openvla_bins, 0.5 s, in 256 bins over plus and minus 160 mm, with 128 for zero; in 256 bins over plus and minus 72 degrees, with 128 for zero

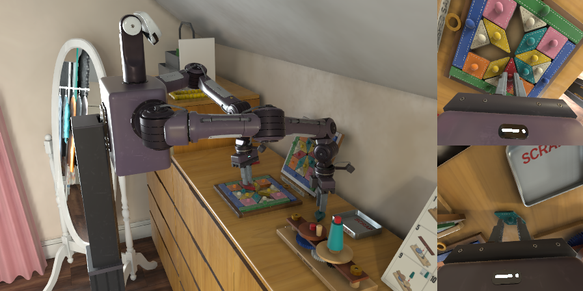R 362 212 1371, 1 94 35, 5 35 -93, 28. L 115 141 1552, 12 96 26, -71 26 -66, 13. Base. Camera 1759, -2 -94 -35

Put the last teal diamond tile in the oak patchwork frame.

126 132 129 128 127 128 66 128 130 128 126 129 129 0 128 128 128
